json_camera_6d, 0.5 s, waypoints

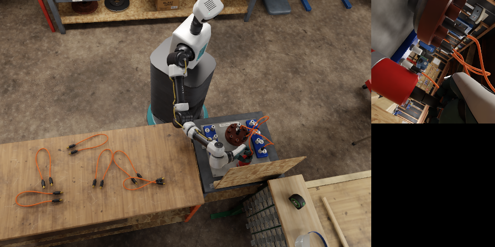R 368 184 1491, 91 40 9, 32 -83 45, 0, tips 18 40 106, 20 50 106, 6 45 63, -10 40 60, -21 40 54. Base. Camera 2387, 10 -45 -89
{"arm": {"position": [0.368, 0.184, 1.491], "rotation": [-0.255, 0.385, 0.887, 0.323, -0.831, 0.453], "gripper": 0.000, "thumb": [0.018, 0.040, 0.106], "index": [0.020, 0.050, 0.106], "middle": [0.006, 0.045, 0.063], "ring": [-0.010, 0.040, 0.060], "little": [-0.021, 0.040, 0.054]}, "base": [0.000, 0.000, 0.000]}

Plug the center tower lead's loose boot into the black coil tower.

{"arm": {"position": [0.363, 0.184, 1.495], "rotation": [-0.249, 0.385, 0.889, 0.323, -0.832, 0.451], "gripper": 0.000, "thumb": [0.024, 0.073, 0.078], "index": [0.027, 0.023, 0.079], "middle": [0.006, 0.045, 0.063], "ring": [-0.010, 0.041, 0.057], "little": [-0.021, 0.041, 0.052]}, "base": [0.000, 0.000, 0.000]}
